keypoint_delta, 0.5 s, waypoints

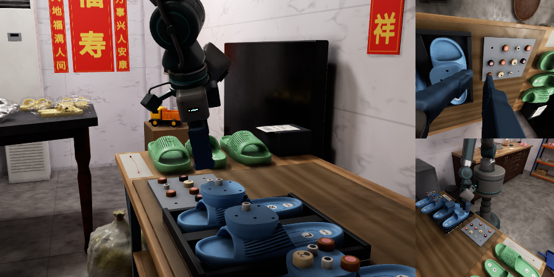R -9 193 737, 14 93 33, -7 -33 94, 25. Camera 322, 0 22 98, 100 0 0

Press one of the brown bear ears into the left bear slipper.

R435522562548488497528497496
